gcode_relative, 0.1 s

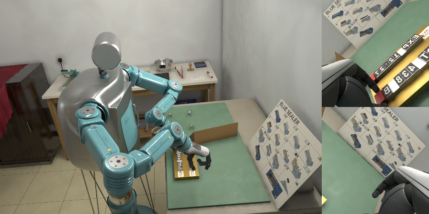R 468 -207 144, 1 0 -100, 99 13 1, 23, tips 15 20 124, 15 73 125, 6 43 74. L 349 48 46, 0 1 -100, -99 -15 -1, 15, tips 16 -26 124, 15 -67 125, 7 -45 63. Base. Camera 498 -1062 912, -17 86 -48, 99 14 -10

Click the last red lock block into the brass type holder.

T1 G91 G1 X0.0 Y0.0 Z0.0 A0.0 B0.0 C0.0 S22.8
T2 G91 G1 X0.8 Y0.0 Z7.3 A0.0 B0.0 C0.0 S23.4
T2 M100 (middle) -0.5 0.2 1.5
